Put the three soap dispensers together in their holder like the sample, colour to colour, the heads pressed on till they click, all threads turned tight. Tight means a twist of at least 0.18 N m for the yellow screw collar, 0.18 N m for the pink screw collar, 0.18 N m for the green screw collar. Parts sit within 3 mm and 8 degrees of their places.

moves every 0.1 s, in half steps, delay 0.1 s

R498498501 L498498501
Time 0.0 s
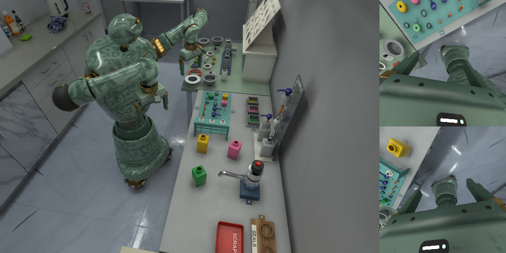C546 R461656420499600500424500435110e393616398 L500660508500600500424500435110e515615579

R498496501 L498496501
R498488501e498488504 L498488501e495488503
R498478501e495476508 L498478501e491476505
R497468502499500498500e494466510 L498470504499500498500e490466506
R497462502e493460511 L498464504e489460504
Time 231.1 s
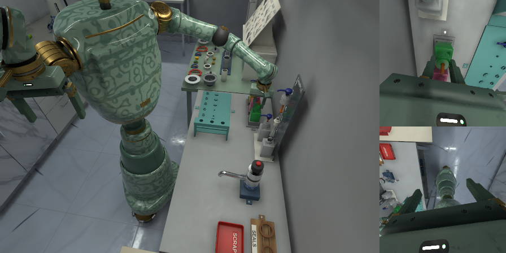C546 R418592348500600500400500492110e352569342 L589692467501600498407502537033e537616517

L497500502503598501500
L498500501503596501500
L499500503503596501500
L498500504503598501500
L498500504503598501500
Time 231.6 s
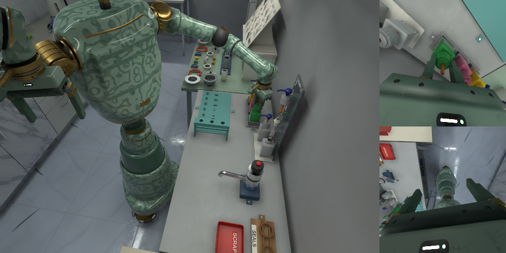C546 R418592348500600500400500492110e352568342 L589692467501600498474502597033e537617516

L499500503503598501500
L499500503503598501500e502496499
L500500504502598499500
L500500504502598499500
L501500502502576499500
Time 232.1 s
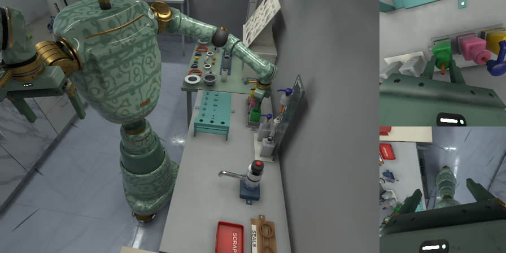C546 R418592348500600500400500492110e352569342 L588692467501600497563502578033e537617517

L501500502502536499500
hold
hold
L501498502502498499510
L501498502502500499509
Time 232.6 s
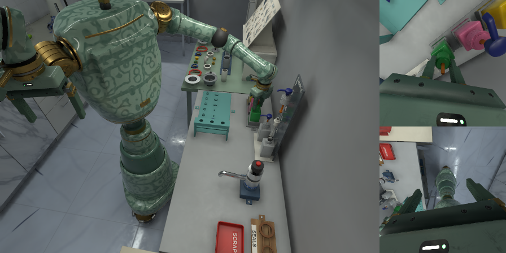C546 R418592348500600500400500492110e352569342 L588692467500600498586501551033e536618516

hold
hold
L500500500500492500500
L500500500500456500500
L500500500499418498500
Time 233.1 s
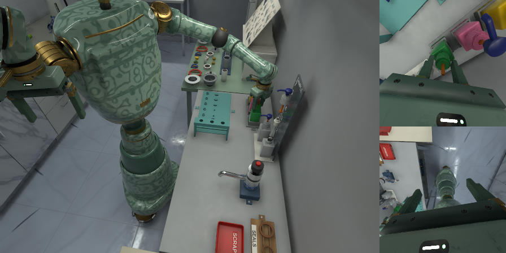C546 R418592348500600500400500492110e352569342 L589692468501600498584500553042e536618516

L498498501499402498500
L498498501500398500500
L500500500498398501500
L500500500498398501500
L500498500500398500500e503490498
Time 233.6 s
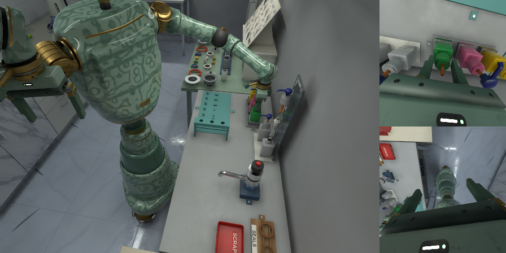C546 R418592348500600500400500492110e352569342 L589692468501600498512502599042e536618516

L500498500500398500500
L498500501500398500500
L498500501500398500500
L500498500499398498500
L500500500499398498500
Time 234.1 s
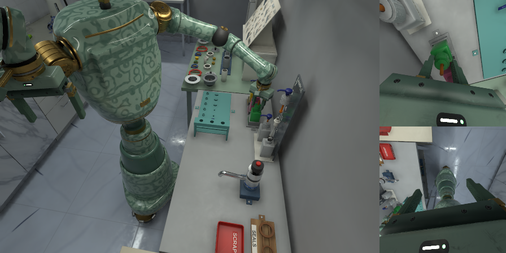C546 R418592348500600500400500492110e352568342 L589692468501600498424502565042e537616516

L500500500498400501500
L499498498498400501500
L500498500500398500500e503490498
L500500500500398500500
L498500501498398501500
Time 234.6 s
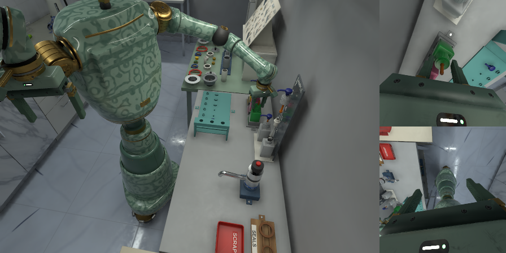C546 R418592348500600500400500492110e352568342 L589692468501600498404501473042e537615516

L498500501498398501500
L500498500500400500500
L500498500500408500500
L500498500500442500500
L498500501500478500500
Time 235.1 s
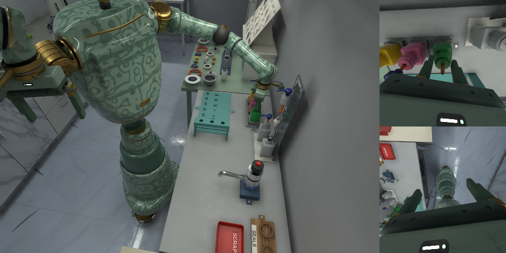C546 R418592348500600500400500492110e352568342 L589692468501600498465499406042e538614516

L498500501
hold
L500498500500500500482
hold
L500500500
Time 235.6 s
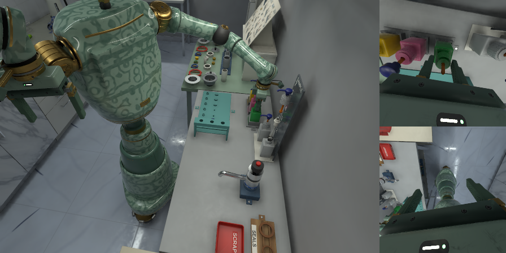C546 R418592348500600500400500492110e352568342 L589692468501600498475499403037e538614516

hold
L500500500500508500500
L500500500500542500500
L498500501500578500500
L498500501500596500500
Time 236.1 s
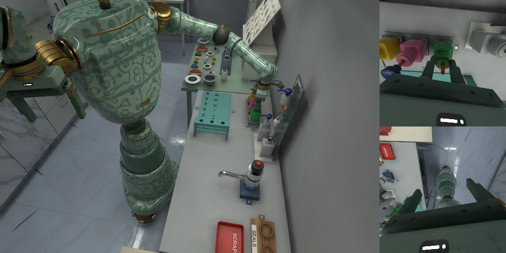C546 R418592348500600500400500492110e352568342 L589692468501600499468499405033e538615516

L500500500500598500500e501498502
L500500500500598500500
L500500500500598500500
L498500501500598500500
L498500501502598499500
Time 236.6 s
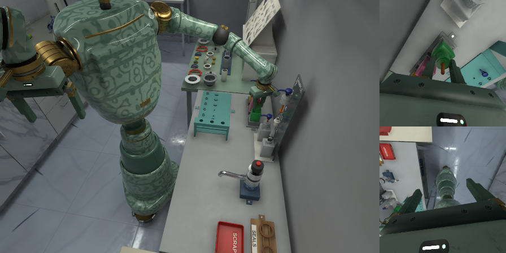C546 R418592348500600500400500492110e352569342 L589692468501600498406500467033e537615516

L498500501502598499500
L498500501503598501500
L498500501501598502500
L500500500501596502500
L498500501500596500500
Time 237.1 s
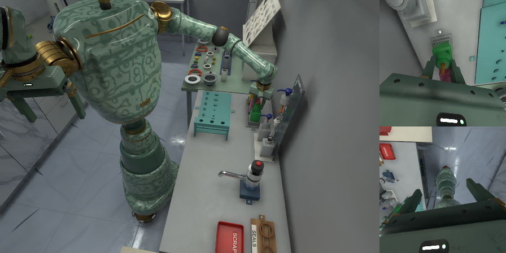C546 R418592348500600500400500492110e352569342 L589692468501600498423502564033e537617517

L498500501502598499500e500498500
L498500501503598501500
L498500501503598501500
L498500501501598502500
L499502503501598502500
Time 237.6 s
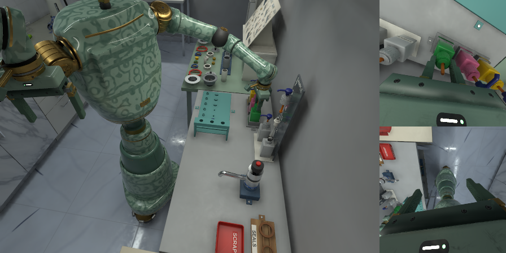C546 R418592348500600500400500492110e352568342 L589692467501600498506502600033e537617516

L499500503502598499500
L499500503502592499500
L499500503500558500500
L500500500
hold
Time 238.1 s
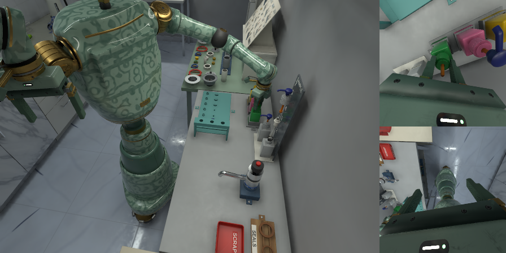C546 R418592348500600500400500492110e352568342 L589692468501600498573501568033e536618516

hold
L500500500500520500500
L500500500502534499500
L498500501502526499500
hold
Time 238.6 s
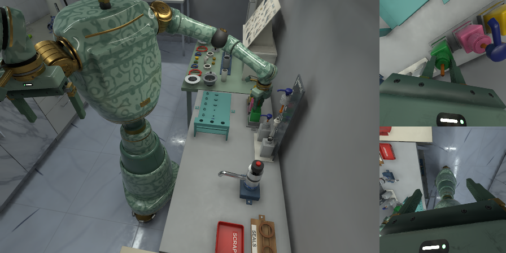C546 R418592348500600500400500492110e352568342 L589692468501600498582500557034e536618516

hold
L500500500500498500500
L503498501500492500512
L503498501500492500500
hold
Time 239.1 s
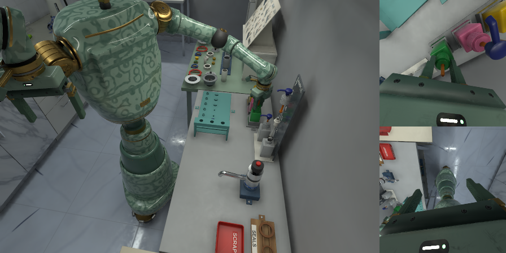C546 R418592348500600500400500492110e352568342 L589692468501600498582500557046e536619516

hold
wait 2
L500486500
L500470500
L500444500e509470515
L497420499500498500500
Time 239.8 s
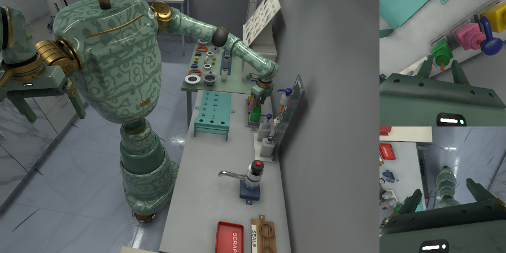C546 R418592348500600500400500492110e352568342 L589688468501600498582500558045e536617517

L486408499498496501500
L468416501499492503500
L440456501501486502500
L412502501500480500490
L403534502500472500500
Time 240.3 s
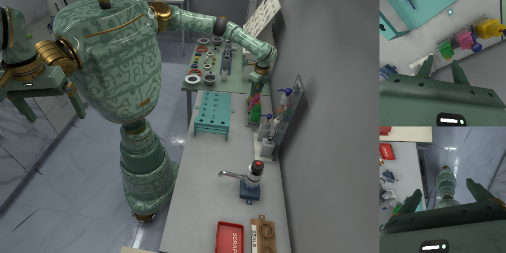C546 R418592348500600500400500492110e352568342 L582669467501600498578500563045e537608527

L408550502501466502500
L412560501499464503500
L415566502498464501500
L418568503500464500500
L419568502500464500500
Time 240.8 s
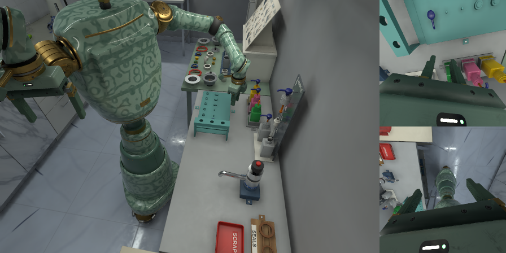C546 R418592348500600500400500492110e352568342 L555685468502600498552500586035e532611536

L421572501498464501500
L426574500498466501500
L434570502500470500500
L443564502500476500500
L459548501500484500500
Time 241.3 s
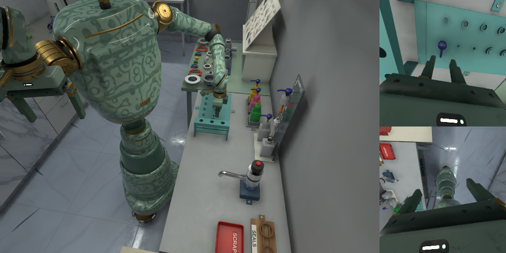C546 R418592348500600500400500492110e352568342 L534705468501600499522501597035e529620536

L478532502500490500500
L491516501
hold
hold
L500504500
L502512499
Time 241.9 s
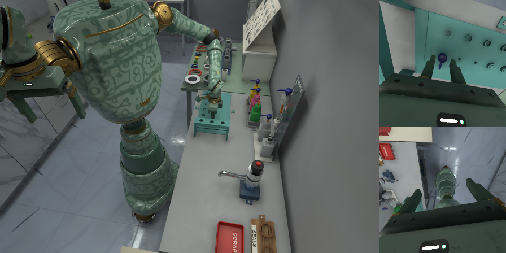C546 R418592348500600500400500492110e352568342 L530711468501600499516501599035e527625534

L502514499
L500512500
L498518501
L498524501
L500516500
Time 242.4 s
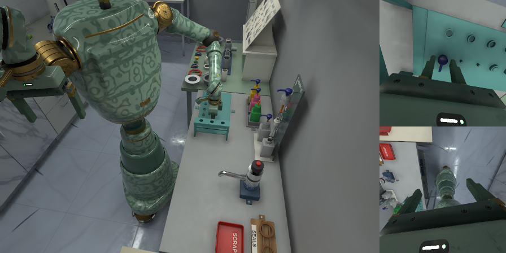C546 R418592348500600500400500492110e352568342 L530715467501600499516501599035e526627533

L500506500
hold
hold
L500498500500498500477
hold
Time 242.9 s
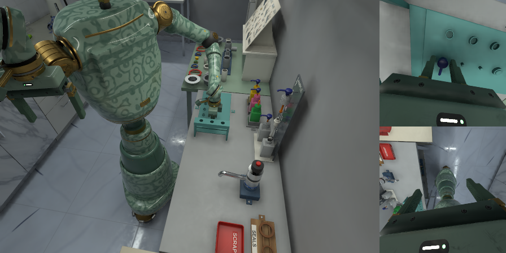C546 R418592348500600500400500492110e352568342 L530718467501600499516501599035e526628532

hold
hold
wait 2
L500494500
L500488500
L500478500500490500500
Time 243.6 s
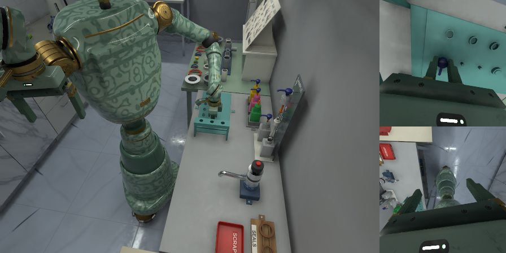C546 R418592348500600500400500492110e352568342 L530717467501600499515501599023e526628532

L503470501498474501500
L513462499498456501500
L525458499500440500500
L537456499501432502500
L544456499499432503500
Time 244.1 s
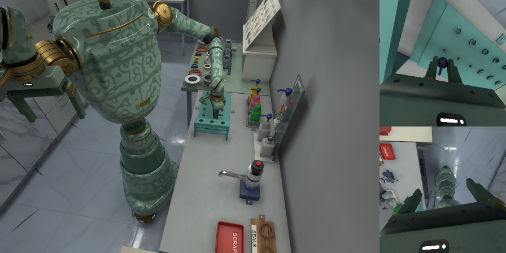C546 R418592348500600500400500492110e352568342 L534707467501600498477502597023e527623535

L547458500501432502500
L548460499501432502500
L548462499500432500500
L551462500500430500500
L551462500501432502500e514478492
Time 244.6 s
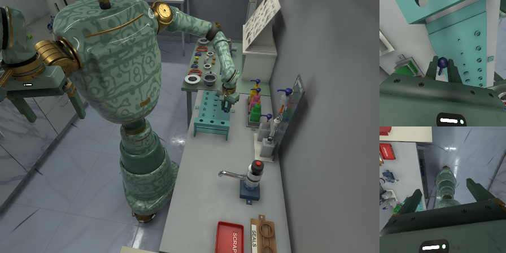C546 R418592348500600500400500492110e352568342 L547696467499600498422500562023e530618535

L549462501501432502500
L551464500503432501500
L553464499502432499500
L551466500502432499500
L551466500503430501500
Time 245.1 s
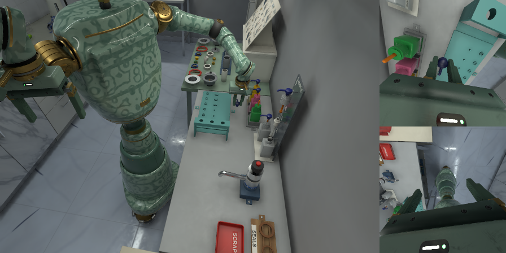C546 R418592348500600500400500492110e352568342 L562686467498600499400498501023e533613532

L553468499503430501500
L555468498502432499500
L556470499502432499500
L554472500503432501500
L554476500503432501500
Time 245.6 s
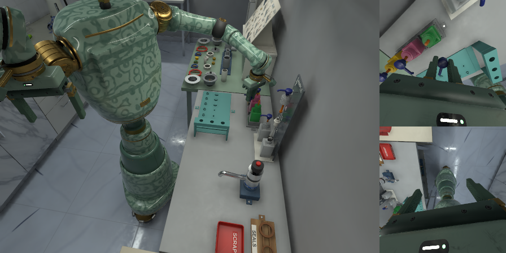C546 R418592348500600500400500492110e352568342 L577677467496600499421497439023e536610527

L551482500502432499500
L542492500502432499500
L531502500504436500500
L518508499503450498500
L507510500502468499500
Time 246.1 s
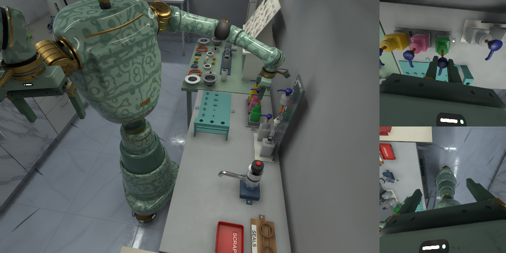C546 R418592348500600500400500492110e352568342 L589675467495600500473498404023e539609518

L500506500500484500500
hold
hold
hold
L499502503
L500506504
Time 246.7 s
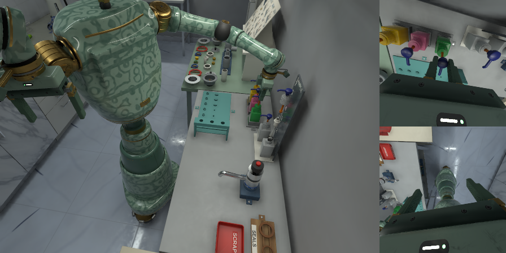C546 R418592348500600500400500492110e352568342 L589676467495600499483499401023e539609517

L500508504
L498508501
L498508501
L500508500
hold
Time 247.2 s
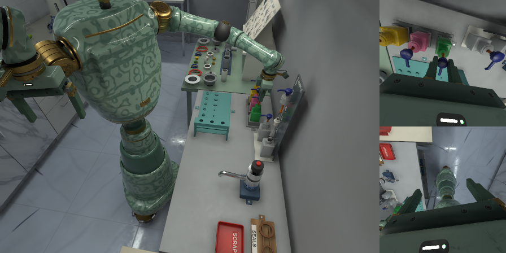C546 R418592348500600500400500492110e352568342 L589678468495600499483498401023e539610517

hold
hold
L499512503
L498520504
L498522504
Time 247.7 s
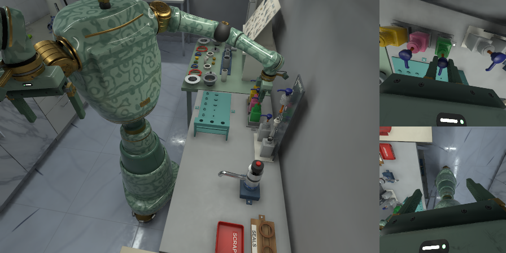C546 R418592348500600500400500492110e352568342 L589679468495600499483498401023e539611516

L498526504
L498528504
L499526505
hold
hold
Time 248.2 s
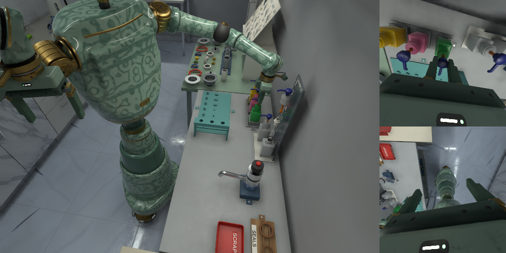C546 R417592348500600500400500492110e352568342 L589681468496600498483498401023e539612516

hold
L499516503
L499510503
L498504501
L500500500501500502512
L500498500
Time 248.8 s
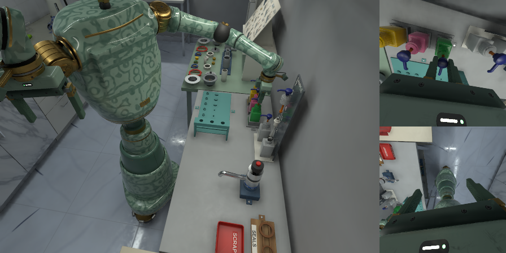C546 R418592348500600500400500492110e352568342 L589681468496600499483498401023e539612516

hold
hold
hold
hold
hold
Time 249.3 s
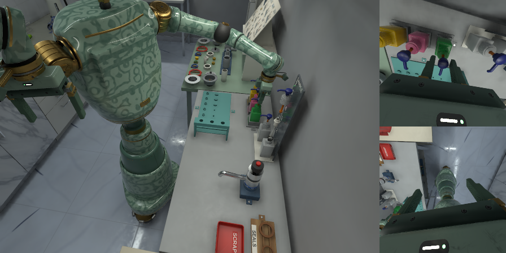C546 R418592348500600500400500492110e352568342 L589681468495600499483498401035e539611516

hold
L498486501
L498470501
L492446502
L479428508499500498500
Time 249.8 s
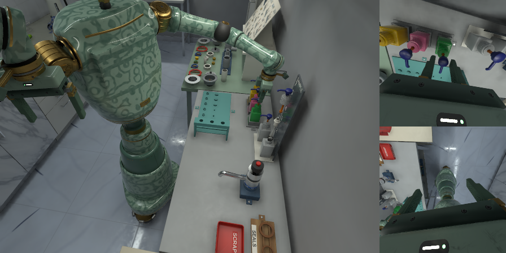C546 R418592348500600500400500492110e352568342 L589678468495600499483498401035e539610517

L453430519
L426444528499498498540
L410460533501498497540
L405472536501500497540
L402480535499500498534
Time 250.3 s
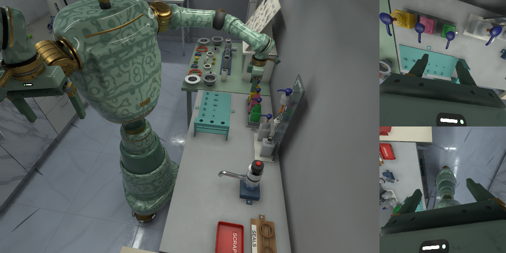C546 R418592348500600500400500492110e352568342 L574661473498600499484499401076e535601535

L402486535499500498500
L407494535
L416500531500500500500
L441508522
L465512512
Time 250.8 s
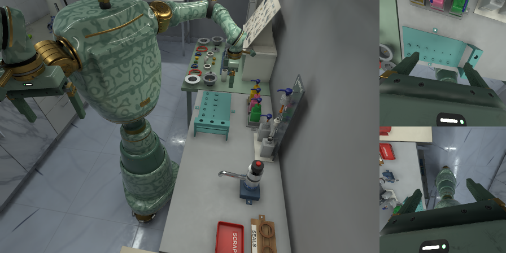C546 R418592348500600500400500492110e352568342 L549658482502600498484499401110e526594552

L484508505
hold
L498500501
hold
hold
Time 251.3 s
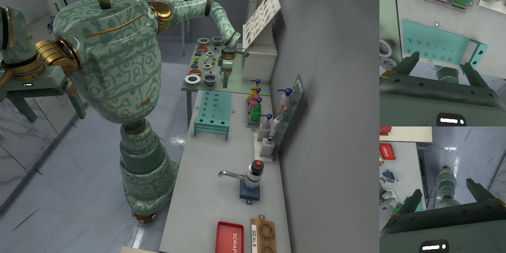C546 R418592348500600500400500492110e352568342 L544660484501600498484499401110e524593554

hold
hold
hold
hold
hold
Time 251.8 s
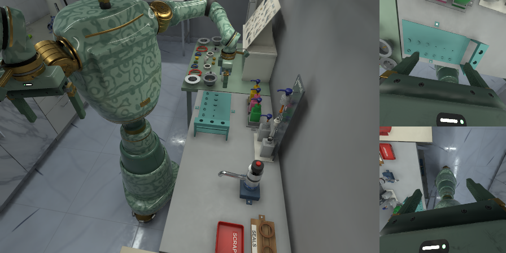C546 R418592348500600500400500492110e352568342 L544660484501600498484499401110e524593554

done
